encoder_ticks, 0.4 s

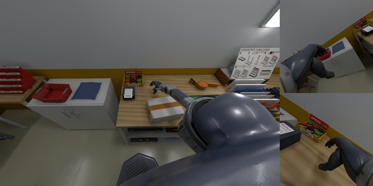R joints 80 49 -94 66 60 -17 6, 565 -440 106, 32 13 -94, 92 -26 28, 74, tips 15 3 124, 23 91 125, 6 92 125, -10 40 66, -21 39 60. L joints 106 48 -55 117 87 -81 -26, 379 379 398, 35 -13 -93, -87 32 -37, 78, tips 15 0 124, 21 -93 125, 4 -93 125, -13 -94 122, -27 -92 108. Torso joints 776. Base. Head -29 51. Camera 98 -37 782, 55 -31 -77, -49 -87 0
2954,2600,984,2794,2726,1855,2116,74,15,3,124,23,91,125,6,92,125,-10,40,66,-21,39,60,3258,2589,1419,3383,3039,1122,1752,78,15,0,124,21,-93,125,4,-93,125,-13,-94,122,-27,-92,108,776,0,0,2048,1717,2624

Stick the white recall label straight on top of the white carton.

2989,2310,1161,2909,2265,1837,2205,37,15,22,124,23,71,125,6,72,125,-10,40,67,-21,39,60,3258,2589,1419,3382,3040,1122,1751,78,15,0,124,21,-94,125,4,-93,125,-13,-94,122,-28,-95,107,775,0,0,2048,1717,2624
